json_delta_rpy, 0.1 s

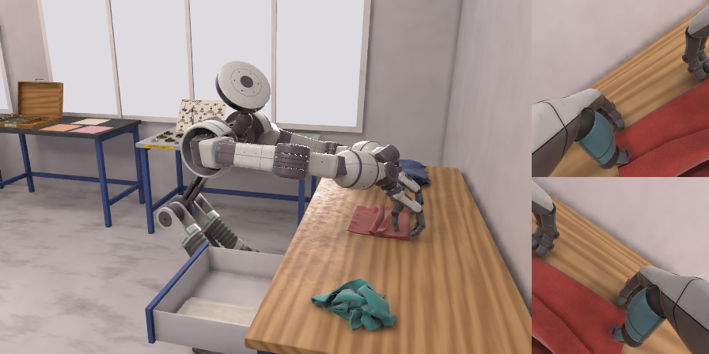R 888 -20 834, -8 -1 -100, 99 11 -8, 41, tips 21 27 153, 30 89 155, 6 89 154. L 863 210 834, -7 -1 -100, -99 -11 7, 41, tips 21 -28 153, 30 -89 155, 6 -89 155. Base. Camera 1018 -1728 1587, -38 87 -31, 92 40 0

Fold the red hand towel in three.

{"right": {"position": {"x": 0.0, "y": 0.2, "z": -0.9}}, "left": {"position": {"x": 0.4, "y": 0.0, "z": -0.5}, "rotation": {"roll": 0.0, "pitch": -0.3, "yaw": 0.0}}}
